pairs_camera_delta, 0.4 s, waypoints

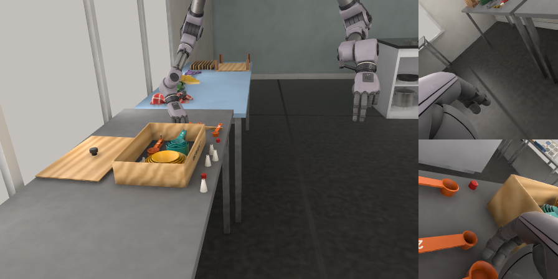R -129 -46 1558, 4 92 39, 48 32 -82, 52, tips 15 14 124, 24 81 126, 5 81 126, -11 40 66, -27 38 59. L 512 -93 1120, 3 92 39, 31 -38 87, 96, tips 15 10 123, 26 -104 125, 5 -104 125, -11 -40 66, -27 -38 59. Base. Camera 573, -4 -92 -38

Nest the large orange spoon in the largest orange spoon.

R: position x=+0 y=+1 z=+0 rotation rx=+0.1 ry=-0.2 rz=-0.1 grip=-7 thumb thumb_x=+0 thumb_y=+4 thumb_z=+0 index index_x=+0 index_y=-4 index_z=-1 middle middle_x=+0 middle_y=-5 middle_z=-1 ring ring_x=+0 ring_y=+0 ring_z=-1 little little_x=+0 little_y=+0 little_z=-1 | L: position x=+0 y=+0 z=+0 rotation rx=-0.2 ry=+0.3 rz=+0.2 thumb thumb_x=+0 thumb_y=+0 thumb_z=+0 index index_x=+0 index_y=+0 index_z=+0 middle middle_x=+0 middle_y=+1 middle_z=+0 ring ring_x=+0 ring_y=+0 ring_z=+0 little little_x=+0 little_y=+0 little_z=+0 | base forward=+0 left=+0 turn_left=+0.0
